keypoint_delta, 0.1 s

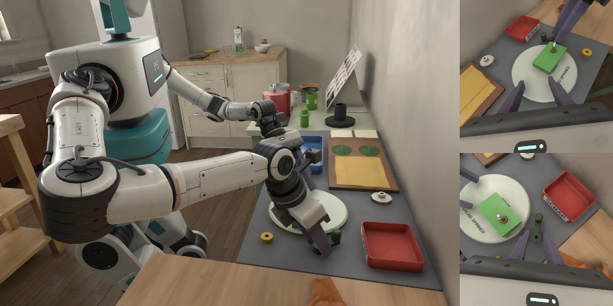R 147 475 522, 38 91 18, 43 0 -90, 37. L 152 466 727, 30 74 -61, -90 0 -44, 64. Base. Camera 497, -4 42 91, 99 10 0

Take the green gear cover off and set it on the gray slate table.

R500500500501500500501500500 L500504500495502500503501504
